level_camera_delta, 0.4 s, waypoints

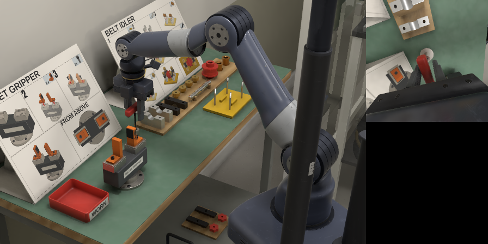R -136 931 1532, 1 100 1, 86 -1 -50, 31. Base. Camera 1934, 0 53 85, 100 -1 0

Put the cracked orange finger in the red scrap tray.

R500496500500500500511 B500500500
